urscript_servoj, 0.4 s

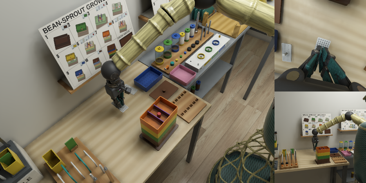R joints 110 0 46 72 -52 -59 69, 845 129 889, 0 0 -100, 28 96 0, 5. Torso joints 641. Base. Camera 399 642 1767, 34 -54 -77, -89 -45 -8
servoj([1.9238, -0.0020, 0.8107, 1.2555, -0.9093, -1.0347, 1.2115])
rq_move(243)
set_torso([0.641])
set_base([0.000, 0.000, 0.0000])

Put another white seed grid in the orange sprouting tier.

servoj([2.0608, 0.0199, 0.8584, 1.4201, -0.8510, -1.0602, 1.2843])
rq_move(255)
set_base([0.000, 0.000, -0.0001])
